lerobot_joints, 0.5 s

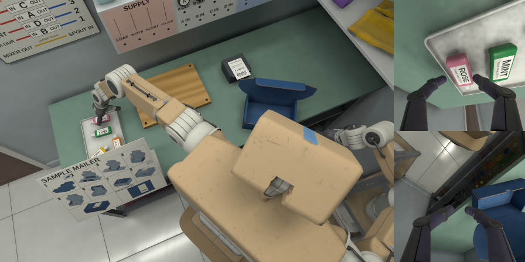R joints 74 14 -75 84 -78 -21 42, 448 -55 155, 20 29 -94, -36 91 20, 20, tips 0 -19 146, 0 18 146. L joints 0 88 -104 55 -3 16 137, -106 810 32, -29 29 -91, -70 -71 0, 51, tips 0 35 146, 0 -33 146. Torso joints 538. Base. Camera -145 42 1173, 25 28 -93, 67 -74 -4
{"right_j1.pos": 74.5, "right_j2.pos": 14.4, "right_j3.pos": -75.0, "right_j4.pos": 84.1, "right_j5.pos": -77.6, "right_j6.pos": -20.7, "right_j7.pos": 42.3, "right_grip.pos": 16, "right_thumb_x.pos": 0.0, "right_thumb_y.pos": -19.1, "right_thumb_z.pos": 146.2, "right_index_x.pos": 0.0, "right_index_y.pos": 18.0, "right_index_z.pos": 146.3, "left_j1.pos": 0.2, "left_j2.pos": 87.6, "left_j3.pos": -103.9, "left_j4.pos": 55.0, "left_j5.pos": -3.3, "left_j6.pos": 15.6, "left_j7.pos": 136.7, "left_grip.pos": 41, "left_thumb_x.pos": 0.0, "left_thumb_y.pos": 34.6, "left_thumb_z.pos": 145.7, "left_index_x.pos": 0.0, "left_index_y.pos": -33.4, "left_index_z.pos": 146.4, "t1.pos": 537.7, "forward.pos": 0.0, "left.pos": 0.0, "turn_left.pos": 0.0}

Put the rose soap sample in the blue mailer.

{"right_j1.pos": 74.5, "right_j2.pos": 14.4, "right_j3.pos": -75.0, "right_j4.pos": 84.1, "right_j5.pos": -77.6, "right_j6.pos": -20.7, "right_j7.pos": 42.3, "right_grip.pos": 16, "right_thumb_x.pos": 0.0, "right_thumb_y.pos": -18.9, "right_thumb_z.pos": 146.2, "right_index_x.pos": 0.0, "right_index_y.pos": 17.6, "right_index_z.pos": 146.3, "left_j1.pos": -0.5, "left_j2.pos": 85.7, "left_j3.pos": -103.9, "left_j4.pos": 53.5, "left_j5.pos": -2.7, "left_j6.pos": 15.2, "left_j7.pos": 137.5, "left_grip.pos": 41, "left_thumb_x.pos": 0.0, "left_thumb_y.pos": 34.7, "left_thumb_z.pos": 145.8, "left_index_x.pos": 0.0, "left_index_y.pos": -33.7, "left_index_z.pos": 146.4, "t1.pos": 537.6, "forward.pos": 0.0, "left.pos": 0.0, "turn_left.pos": 0.0}
